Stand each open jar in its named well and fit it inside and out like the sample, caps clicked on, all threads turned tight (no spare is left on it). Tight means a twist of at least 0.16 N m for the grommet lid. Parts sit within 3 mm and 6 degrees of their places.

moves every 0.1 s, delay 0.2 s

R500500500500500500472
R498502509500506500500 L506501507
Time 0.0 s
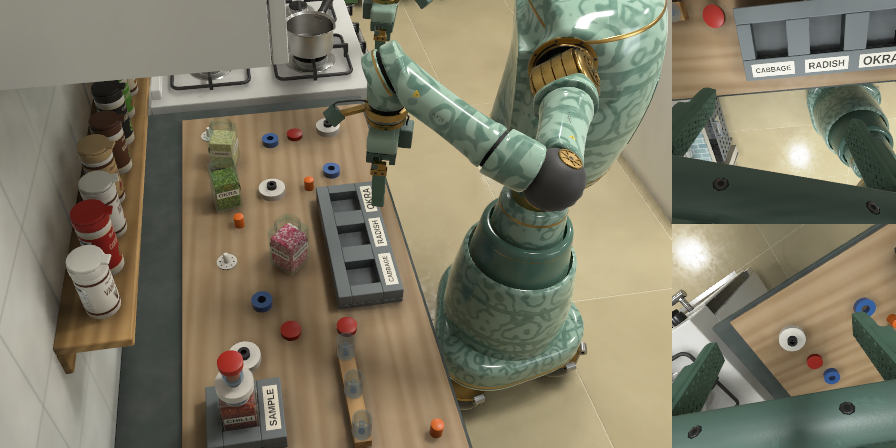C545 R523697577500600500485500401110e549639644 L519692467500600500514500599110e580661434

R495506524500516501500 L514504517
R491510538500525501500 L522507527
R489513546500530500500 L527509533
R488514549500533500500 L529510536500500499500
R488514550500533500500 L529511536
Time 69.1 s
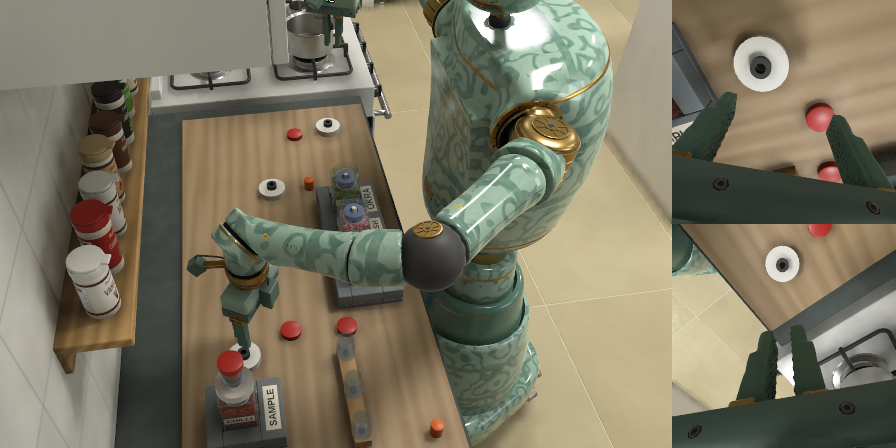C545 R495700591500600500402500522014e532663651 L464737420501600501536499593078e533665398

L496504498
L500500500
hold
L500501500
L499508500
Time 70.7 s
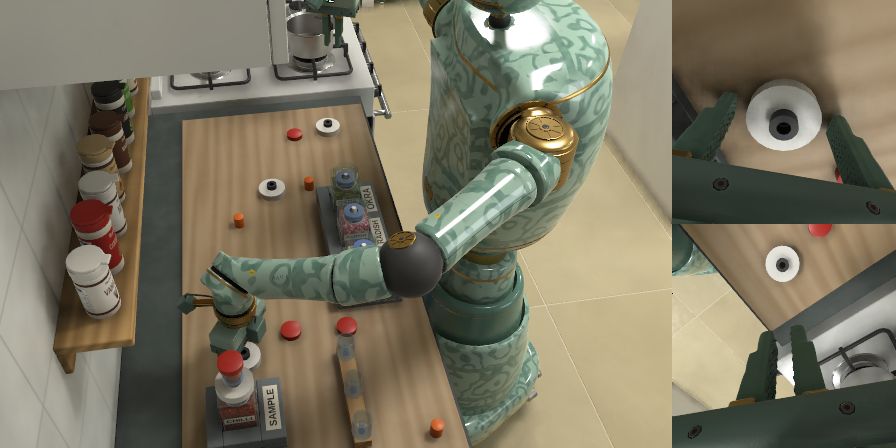C545 R495700591500600500402500522014e532663651 L459754417500600500536500593078e527675404

hold
hold
L503492502500499500500
L508478506500497500500
L516466512500494500500
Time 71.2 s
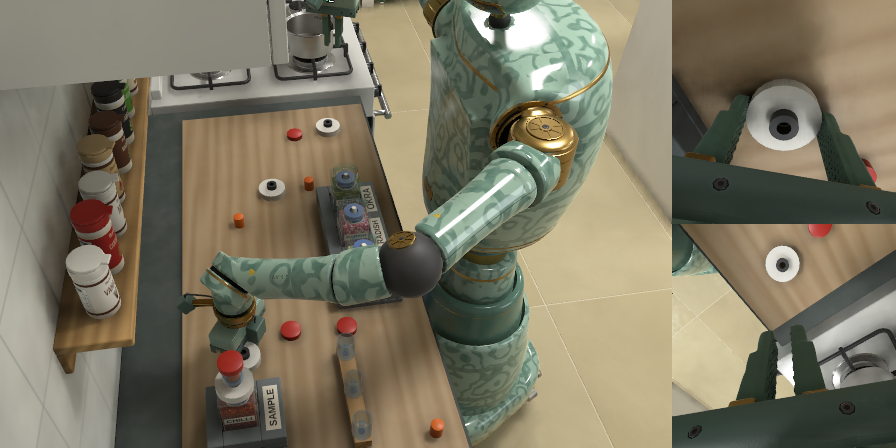C545 R495700591500600500402500522014e532663651 L459754417500600500536500593058e527675404

L525463519500490499500
L532464524500487499500
L535467527500486499500
L537469529500485499500
L538472529500484499500
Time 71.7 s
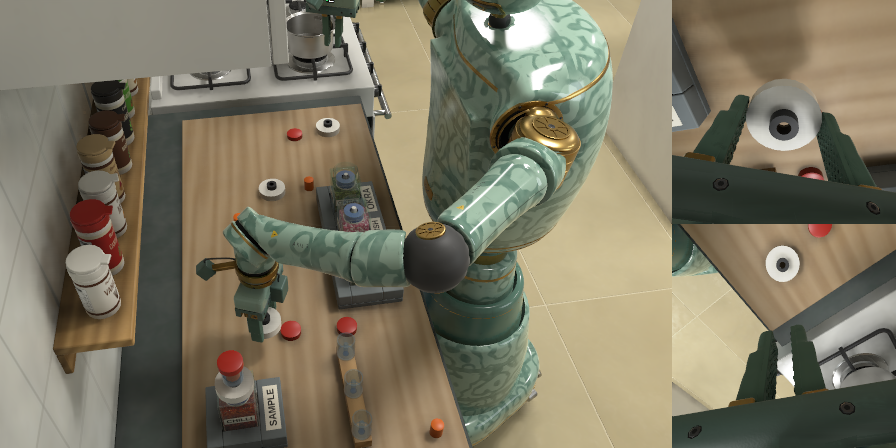C545 R495700591500600500402500522014e532663651 L470737426499600500520501598058e534664398

L539473530501484500500
L540474531501484499500
L540476531500484499500e509476501
L540478532500483499500e507473504
L541482532500483499500e506476504
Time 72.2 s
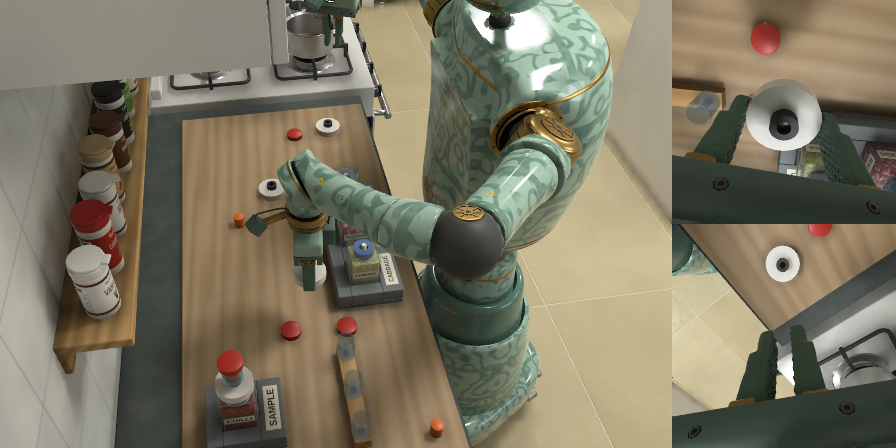C545 R495700591500600500402500522014e532663651 L490722442499600500491500600058e542653394

L542486533500483499500
L537495529500485499500
L527507520501489499500
L516512512501493499500
hold
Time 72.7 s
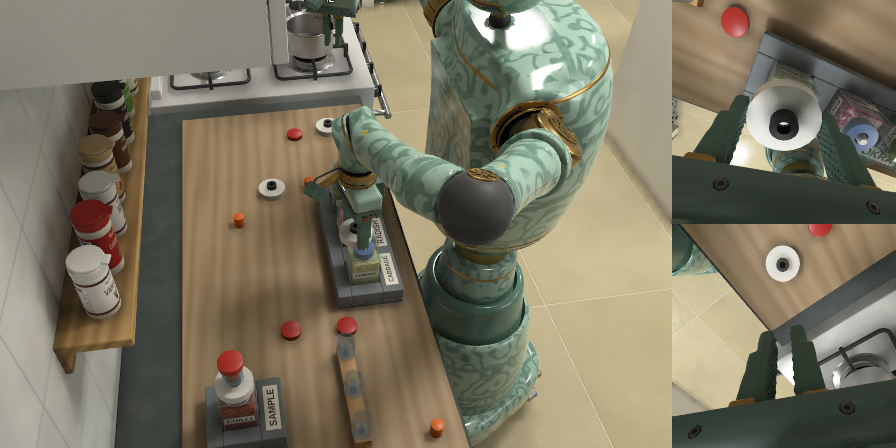C545 R495700591500600500402500522014e532663651 L510716459500600499463501593058e544641397

hold
hold
hold
L500506500
L500512500
L500511500500500501500
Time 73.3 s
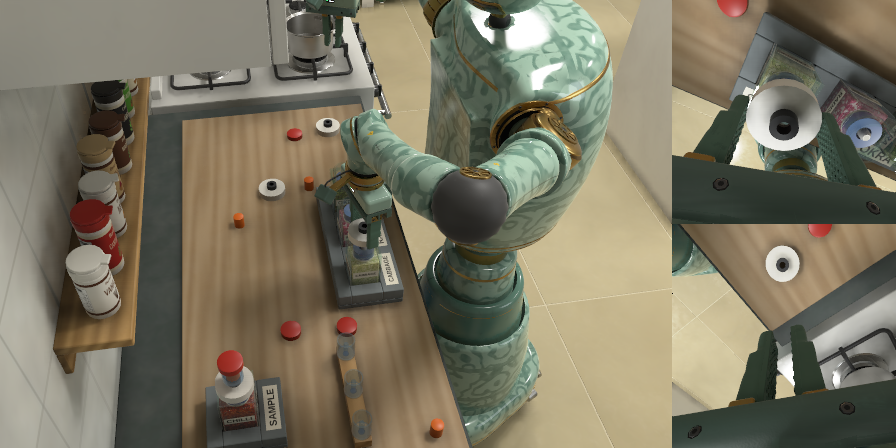C545 R495700591500600500402500522014e532663651 L512719461501600500459500591058e542641398

L500508500
L501504500
hold
hold
L501501500500512499500
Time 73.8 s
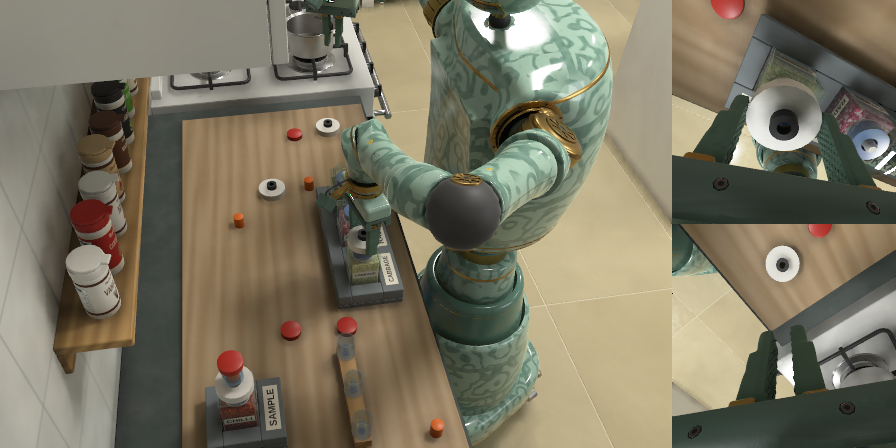C545 R495700591500600500402500522014e532663651 L512723461499600500459500591058e541644398

L501501500500533499500
L501501500500548500500
L501501500500553500500
L501501500500555500500
L500501500500555500500
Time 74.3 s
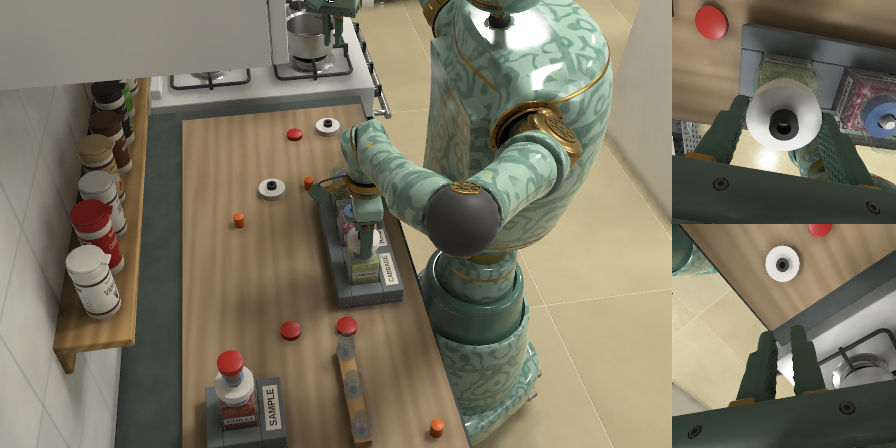C545 R495700591500600500402500522014e532663651 L512723461500600500498500600058e541647397

L500501500500554500500
L500501500500555500500
L500501500500555500500
L500500500500554500500
L500501500500554500500
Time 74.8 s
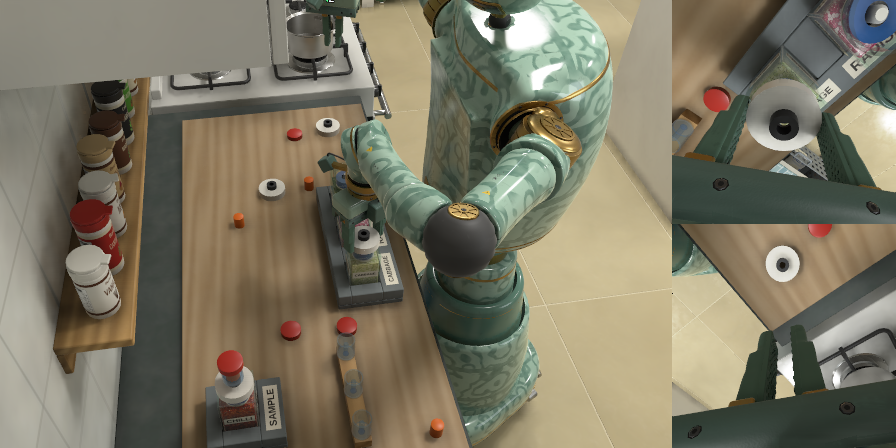C545 R495700591500600500402500522014e532663651 L512724461500600500583500555058e540654395

L501501500500554500500
L501501500500553500500
L500500500500554499500
L500501500500554499500
L501501500500553500500
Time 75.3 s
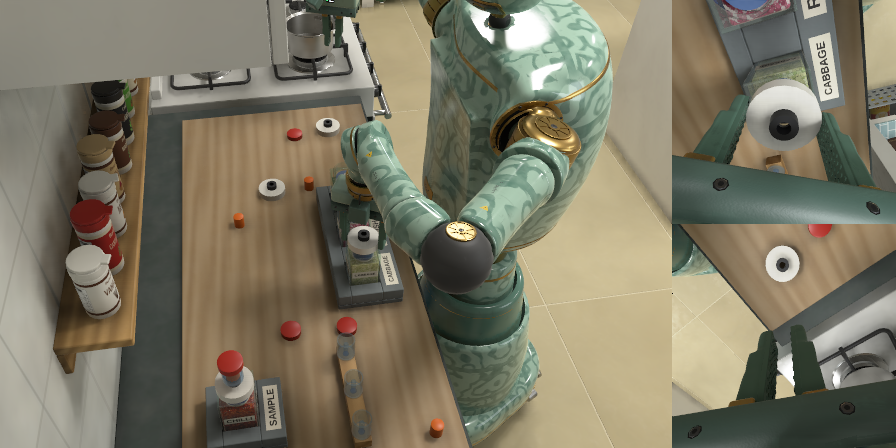C545 R495700591500600500402500522014e532663651 L512724461500600500591501460058e540661394

L501501500500554500500
L500501500499554500500
L500501500499554500500
L500501500500554500500
L500501500500554499500
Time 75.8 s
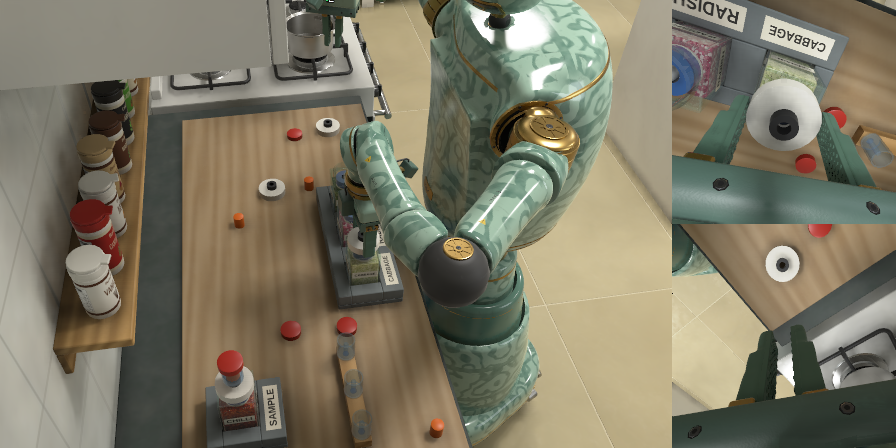C545 R495700591500600500402500522014e532663651 L512724461500600500516500401058e540667393

L500501500499554500500
L500500500500554500500
L500501500500554500500
L500501500500554500500
L500501500500554500500
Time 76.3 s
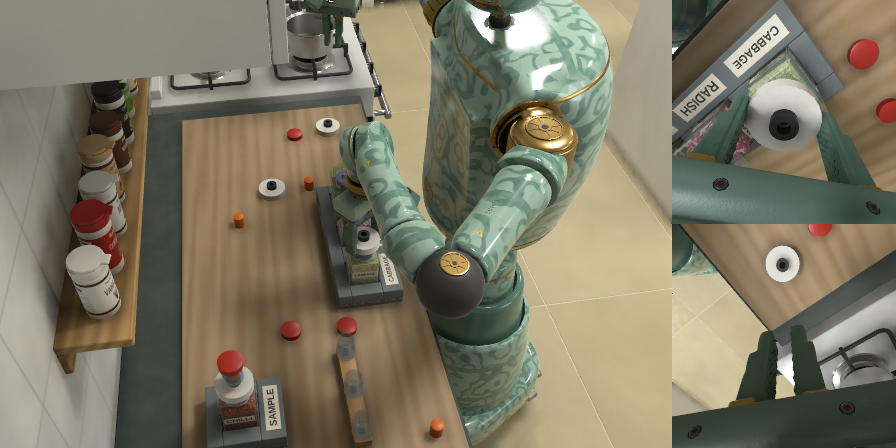C545 R495700591500600500402500522014e532663651 L512724461500600500426500433058e540673393

L500501500500554500500
L500501500500555499500
L500500500500542499500
L500500500500521500500
hold
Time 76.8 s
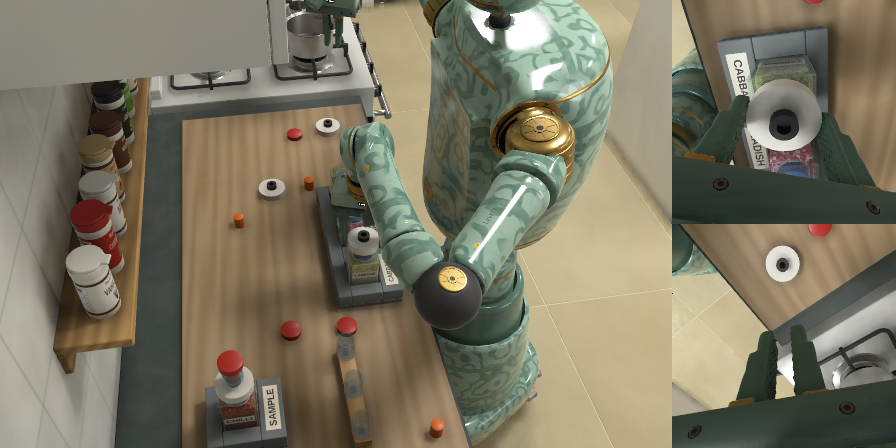C545 R495700591500600500402500522014e532663651 L512724461500600500403500526058e540680394

hold
hold
L500500500500500500512e499504502
hold
hold
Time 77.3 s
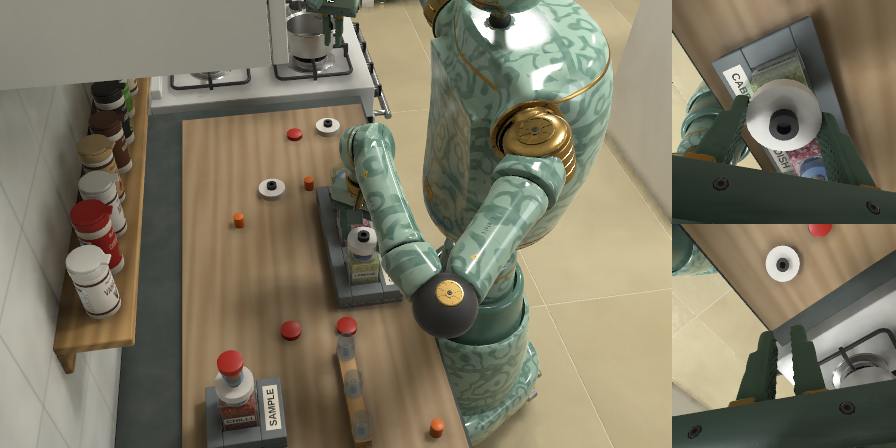C545 R495700591500600500402500522014e532663651 L512724461500600500410500543058e540687395

hold
L501500500499488500500
L501500500500468500500
L500499500500453501500
L500499500500449501500
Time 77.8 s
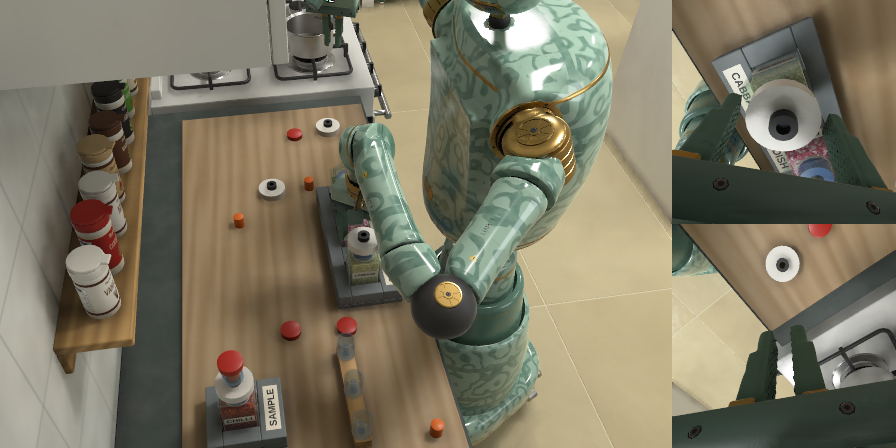C545 R495700591500600500402500522014e532663651 L512724461500600500407500538070e539688396

L501500500500448500500
L500500500500448500500
L500499500500448501500
L500499500500448501500
L501499500500448500500
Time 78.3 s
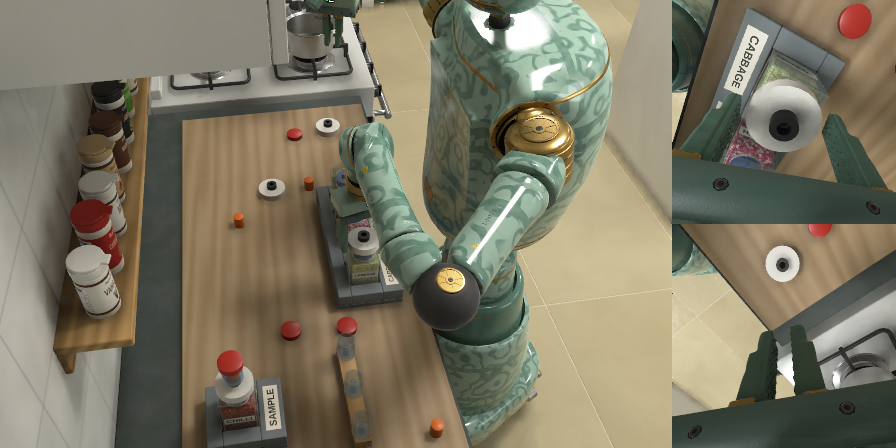C545 R495700591500600500402500522014e532663651 L512725461500600500414500450070e539680394

L501499500500448500500
L500500500500449501500
L500500500500449501500
L501499500500449501500
L500499500500449500500
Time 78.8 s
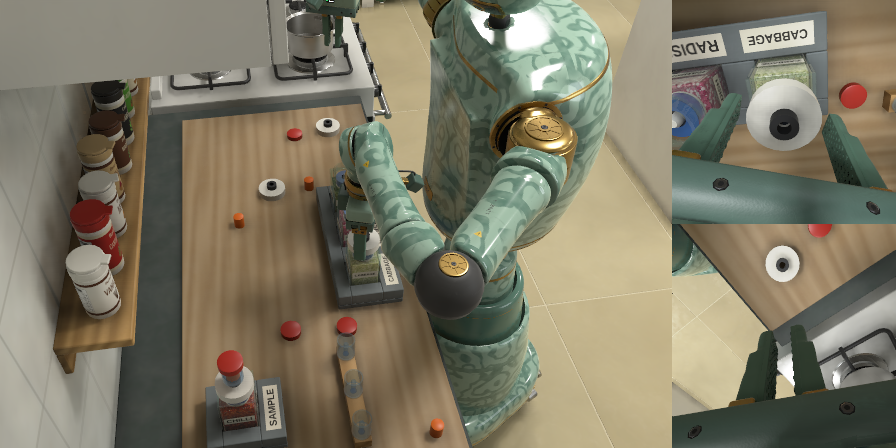C545 R495700591500600500402500522014e532663651 L512724461500600500492500400070e539673393

L500500500500448500500
L501500500500448500500
L501499500500448501500e501492500
L500499500500449501500
L500500500500449500500
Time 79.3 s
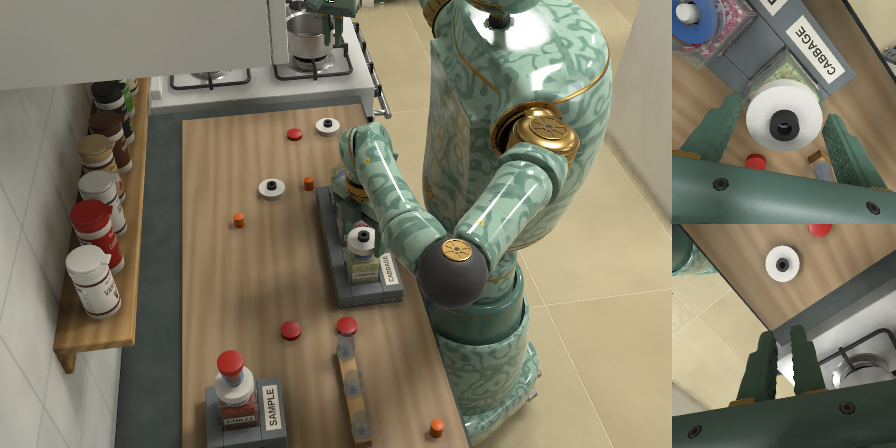C545 R495700591500600500402500522014e532663651 L512724461500600500577500437070e540666393

L500500501500448500500
L500499500500448500500
L501499500500448500500
L501500500500459500500
L501500500500480500500
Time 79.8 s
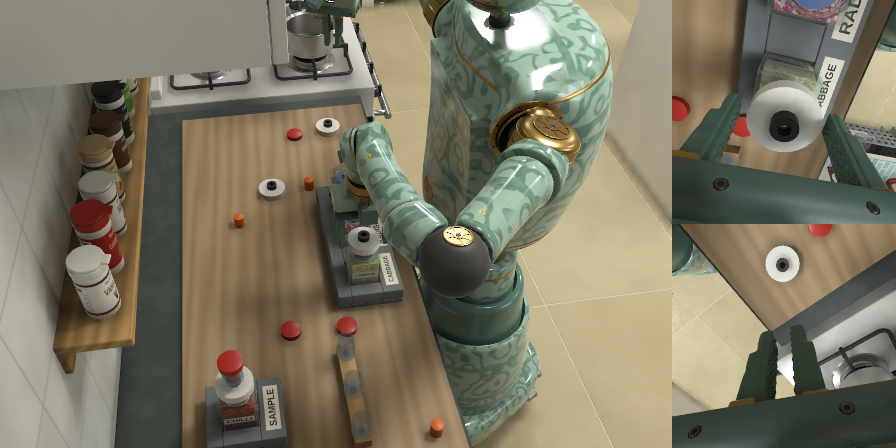C545 R495700591500600500402500522014e532663651 L512724461500600500597500526070e540661394

L500499500500495500500
hold
hold
L501500500500500500483
hold
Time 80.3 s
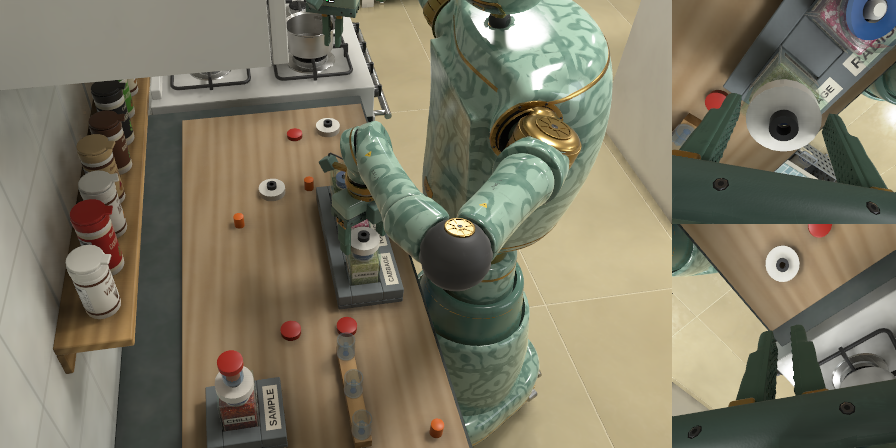C545 R495700591500600500402500522014e532663651 L512724461500600500580500560070e540659394

hold
hold
L500501500
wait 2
L501502500
L501502500500512500500
L501501500500532500500
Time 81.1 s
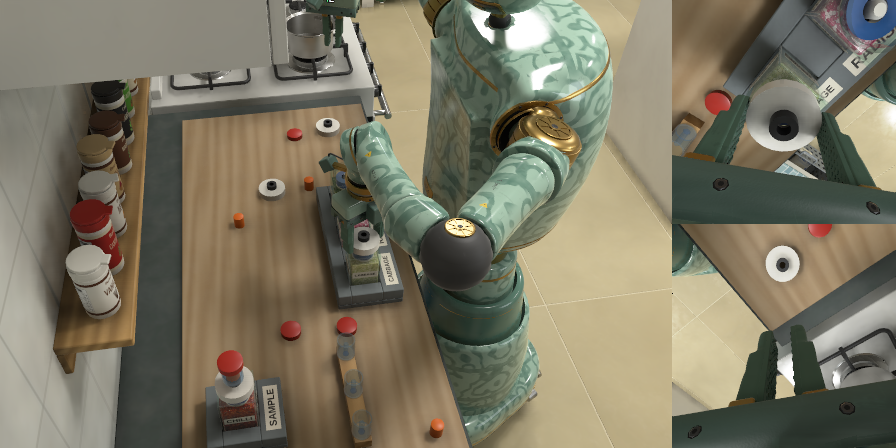C545 R495700591500600500402500522014e532663651 L512724461500600500580500560058e540659394

L501501500500545500500
L500501500500550500500
L500501500500551500500
L500501500500552500500
L500501500500551499500
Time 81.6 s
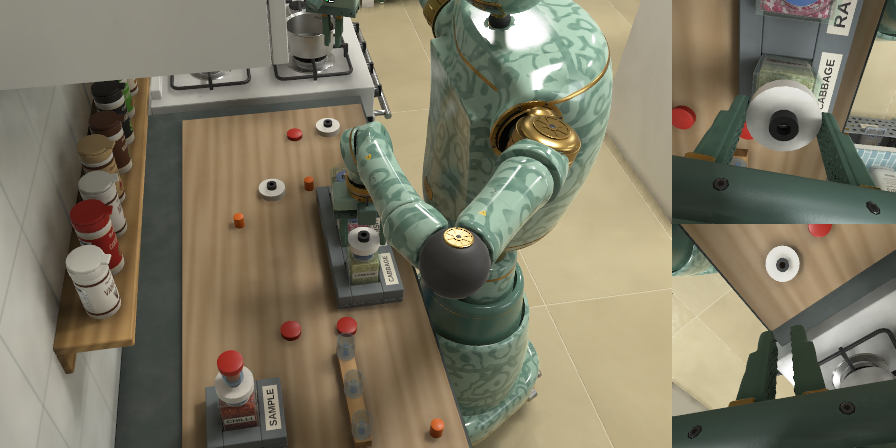C545 R495700591500600500402500522014e532663651 L512724461500600500600500497058e540662394

L500501500500552499500
L500501500500552500500
L500501500500551500500
L500501500500551499500
L500501500500551499500
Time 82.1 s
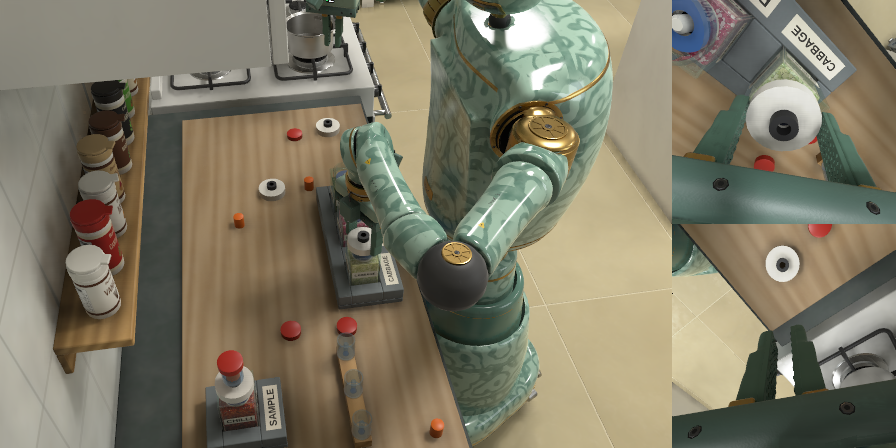C545 R495700591500600500402500522014e532663651 L512725461500600500564500423058e540668393

L500501500499552500500
L500501500500551500500
L500501500500551500500
L500501500500551500500
L500501500500551500500
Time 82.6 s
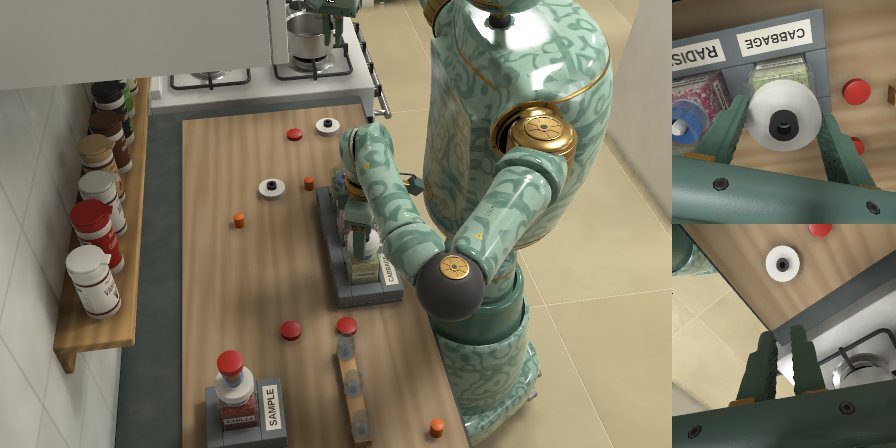C545 R495700591500600500402500522014e532663651 L512725461500600500467501406058e540674393

L500501500500551500500
L500501500500546500500
L500500500500537500500
L500501500500530500500
L500501500499527500500
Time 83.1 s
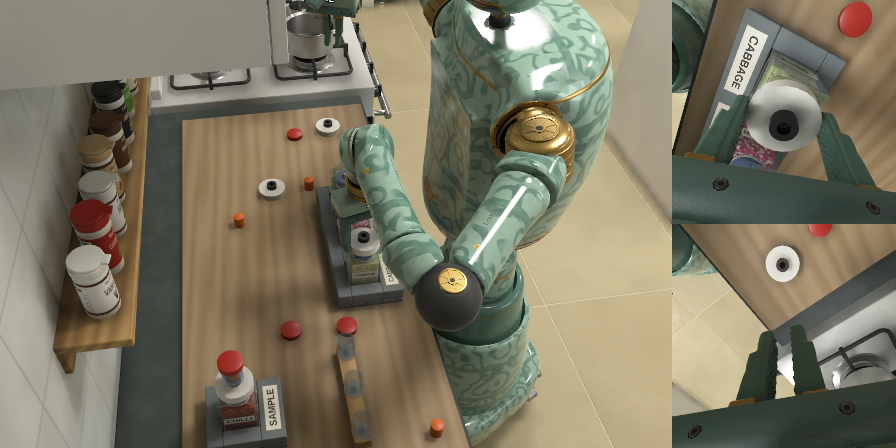C545 R495700591500600500402500522014e532663651 L512725461500600500406500465058e540680394

L500501500499521500500
L500501501500511500500
hold
hold
hold
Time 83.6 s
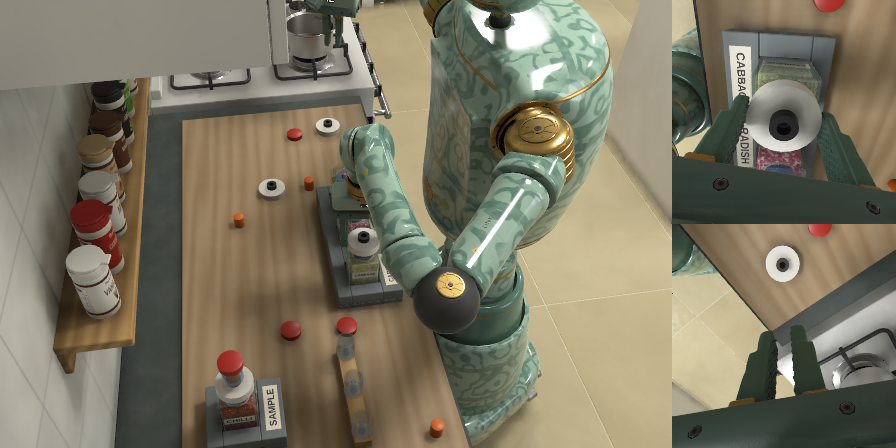C545 R495700591500600500402500522014e532663651 L512725461500600500400500499058e540683395

L500500500500500500500
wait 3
R500500500500500500540 L500500500500500500512
R500500500500500500540
R500500500500500500540
R501499500500500500524
hold
hold
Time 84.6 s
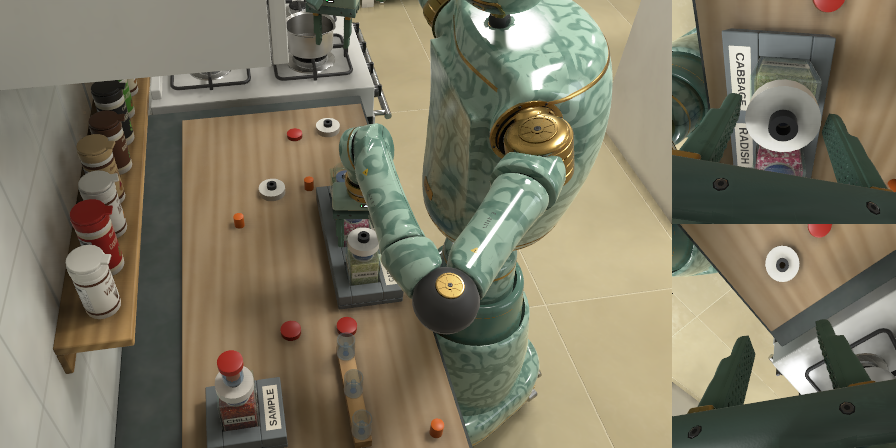C545 R495700591500600500402500522054e532663651 L512725461500600500400500499070e540683395

R500500500
hold
hold
hold
R500505499 L500493500500501500500
R499517497 L500478501
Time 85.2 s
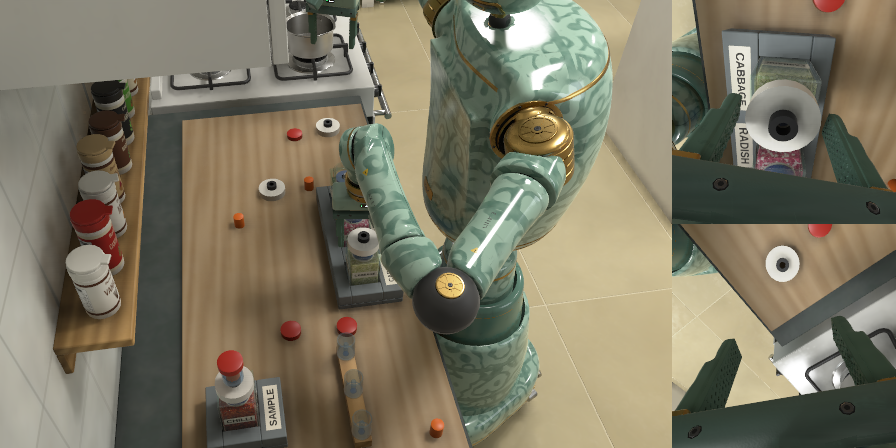C545 R495700591500600500402500522078e532663651 L512725461500600500400500499070e540683395

R498529495 L501469498500494500500
R497538494 L502472491500479500500
R497543493499500501500 L503480484500465500500
R497545491 L504486481500458500500
R497544491 L505490481500457500500
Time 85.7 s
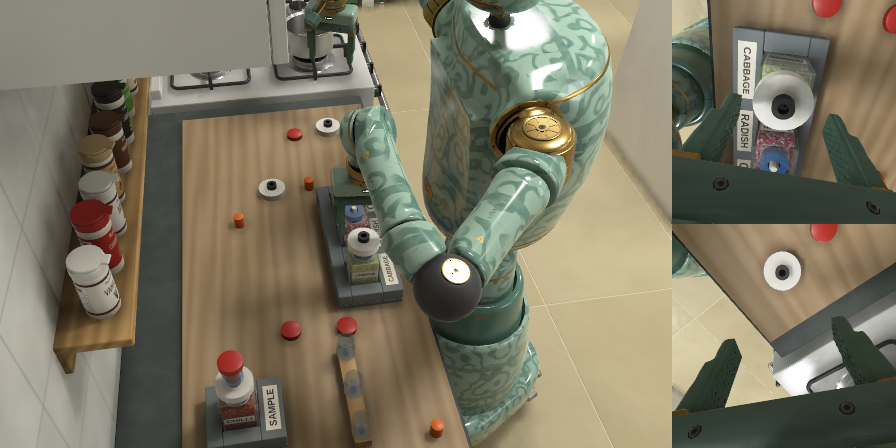C545 R494711589501600500402500522078e531665651 L512715459500600500401500486070e540674393

R497544492 L505491481500457500500
R497541493 L505492481500457500500
R497534494 L506492482500457500500
R498523496 L506492482500457500500
R500511498 L506493482499456500500
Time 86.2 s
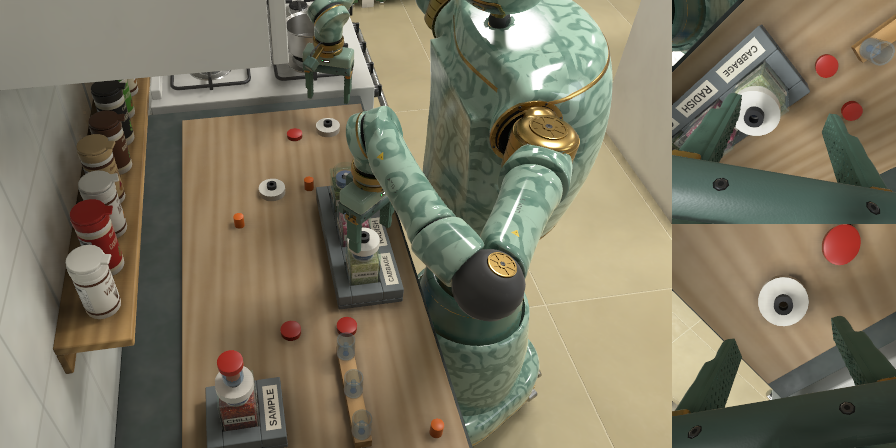C545 R492736585500600500402500522078e525669649 L515709449500600500441500419070e552665387

L507493482499457500500
L508493483500457501500
R500499500 L508493483500457501500
L508494482499456500500
L508494482499457499500
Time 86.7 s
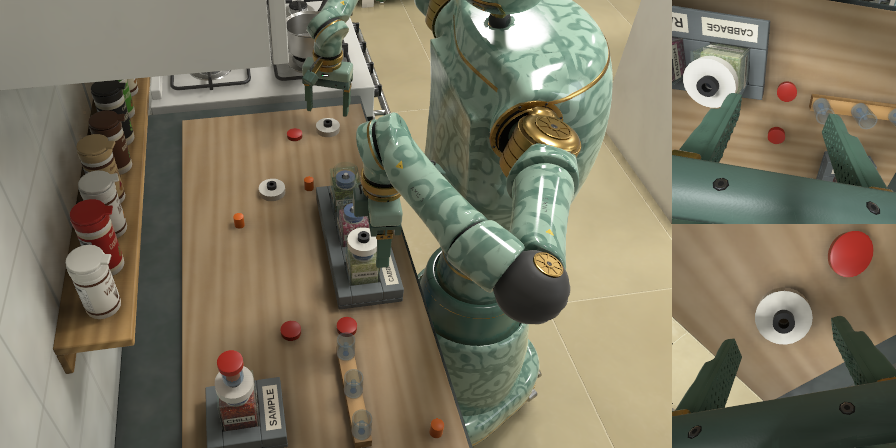C545 R492742584500600500402500522078e523670648 L519705439500600500517501401070e564662383

L508494483500457500500
L509493483500457500500
L509494483500457500500
L509495484500459500500
L508496487499466500500
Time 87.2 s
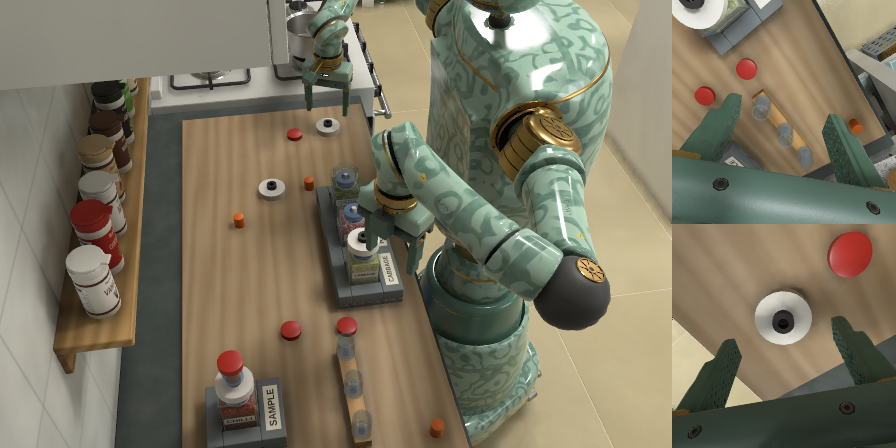C545 R492742584500600500402500522078e523670648 L523702430500600500583501444070e576662382

L506496492499476499500
L503498496500488499500
hold
R500500500
hold
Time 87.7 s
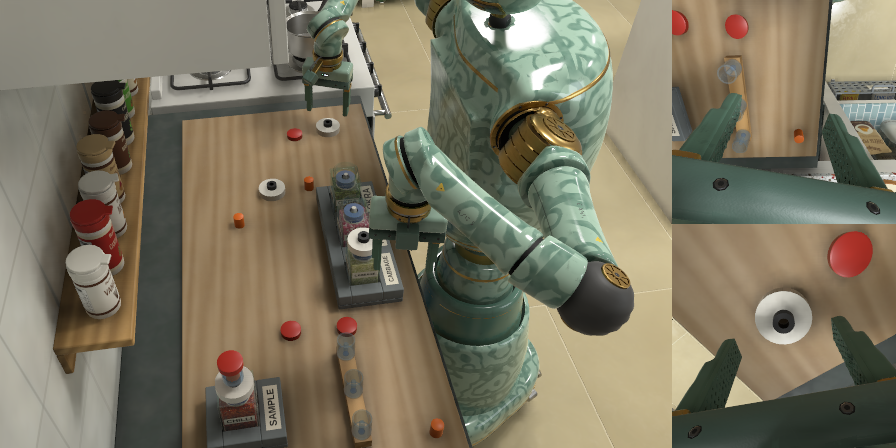C545 R492742584500600500402500522078e523670648 L527700424500600500600500494070e582664381

hold
R501508500e497499498
R501517500e496499499
R501523500e495504498
R500524500500500499500e494506498
R500520500
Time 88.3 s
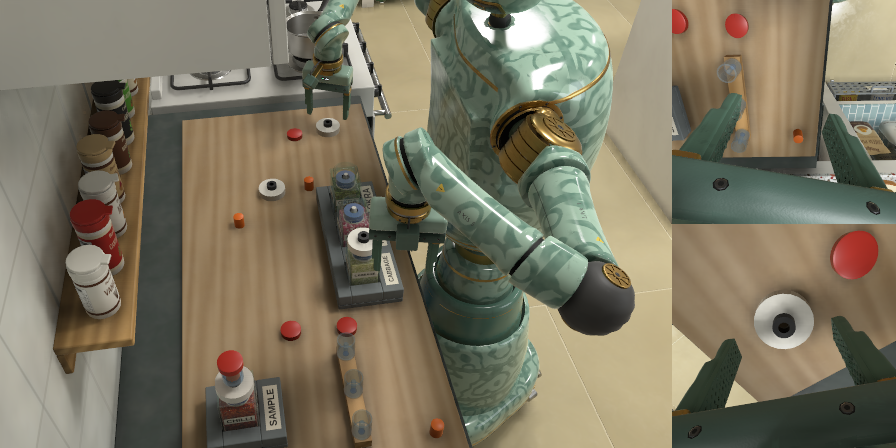C545 R492745584499600500402499522078e522670647 L527700424500600500600500494070e582664381

R500514500
R501507500
hold
hold
hold
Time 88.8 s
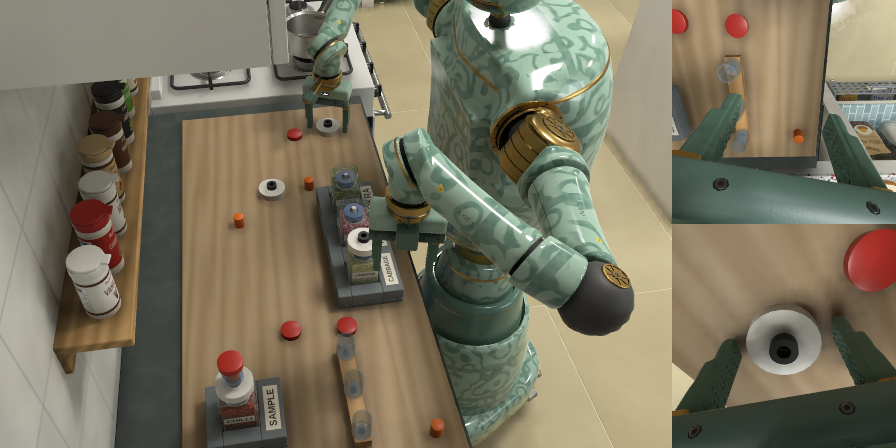C545 R492755584500600500402500522078e519673645 L527700424500600500600500494070e582664381

R500499500500500500475
hold
hold
hold
R500493497500497500500
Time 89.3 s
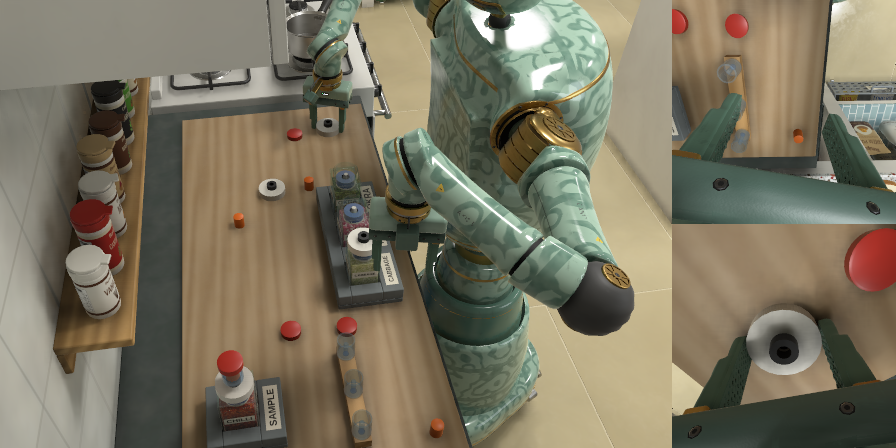C545 R492755584500600500402500522058e519673646 L527700424500600500600500494070e582664381

R501481490500492501500
R502472480500485501500
R503469469500477500500
R504469461500472499500
R504471457500469500500
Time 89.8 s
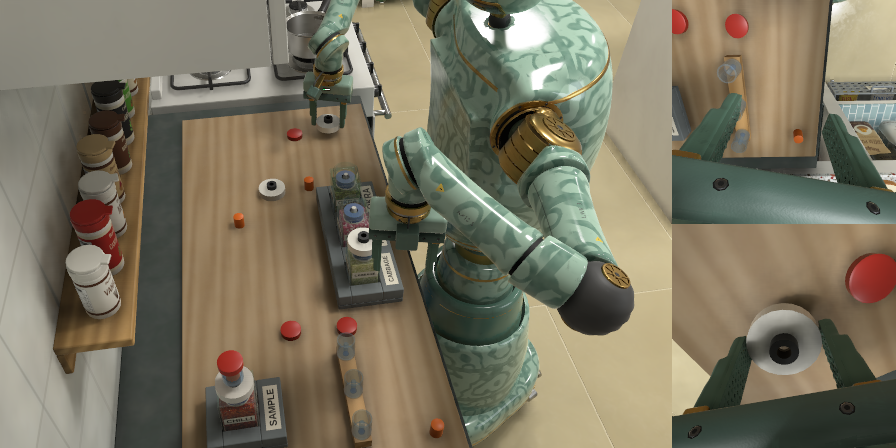C545 R493748580499600500401499510058e517670644 L527700424500600500600500494070e582664381

R504473457500468500500e464479466
R505475457500467499500e466478463
R505476456500467500500e469479461
R506477455499467500500e473480459
R506478455499467500500
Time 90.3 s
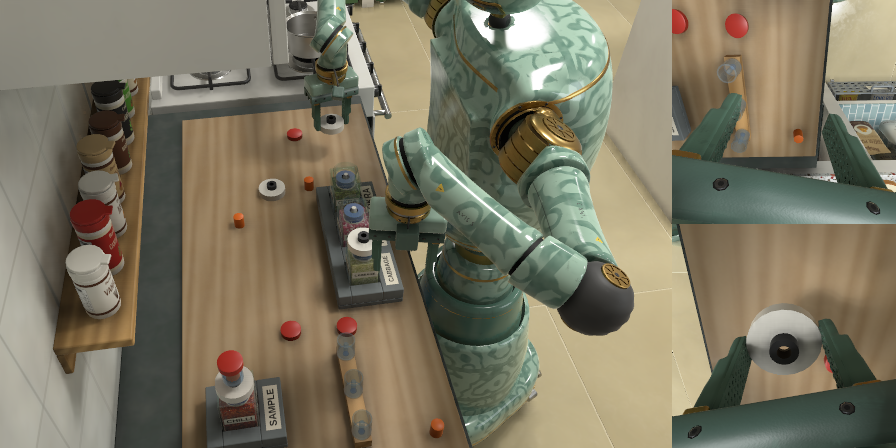C545 R495732557500600501411500455058e499661628 L527700424500600500600500494070e582664381

R506479454500466500500
R506480454500466500500
R507482453500466499500
R507484452499465499500
R507488452499464500500
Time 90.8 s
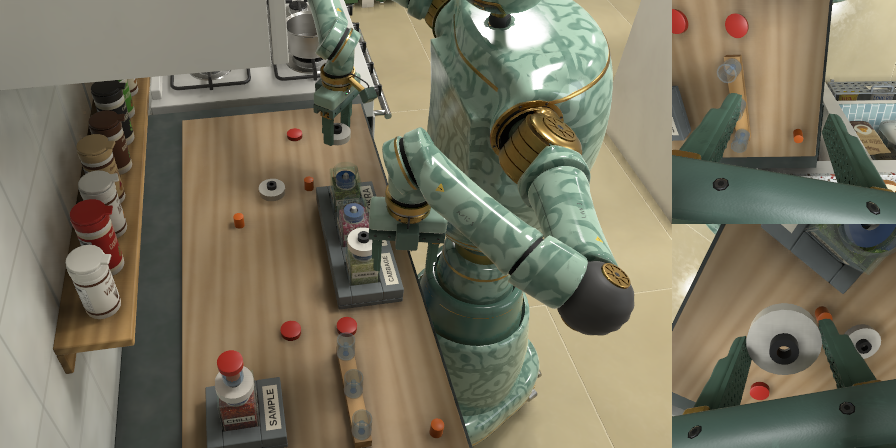C545 R499721533500600501455500411058e488650602 L527700424500600500600500494070e582664381

R507496459499469500500
R505508471499478500500
R502512484499488500500
R501507494499495500500
hold
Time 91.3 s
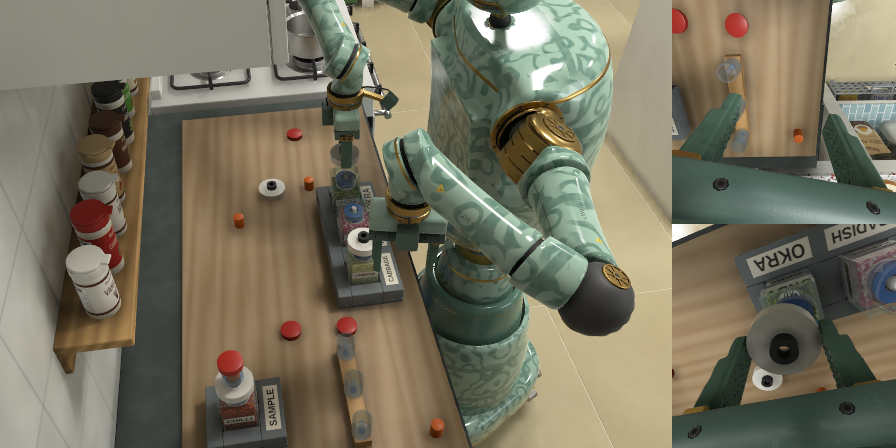C545 R503717510501600500510500401058e485646579 L527700424500600500600500494070e582664381

hold
hold
R500506500
R500511501
R500511501
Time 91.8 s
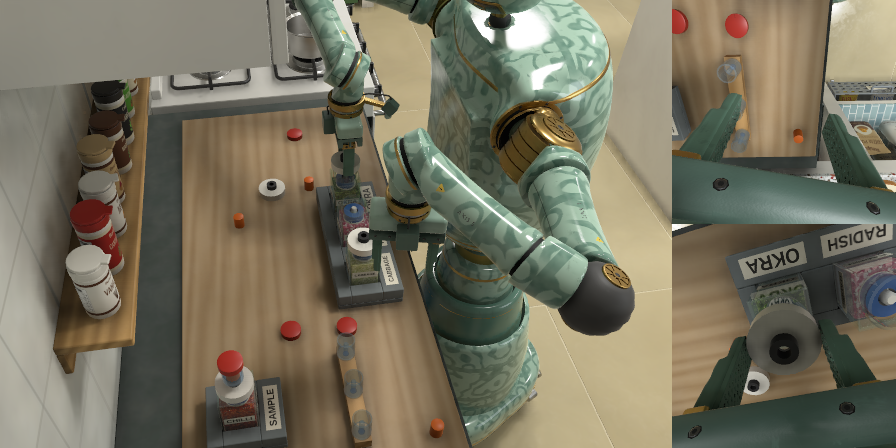C545 R503719509501600500515500401058e484647577 L527700424500600500600500494070e582664381

R500508500
hold
R500500501501500501500
hold
hold
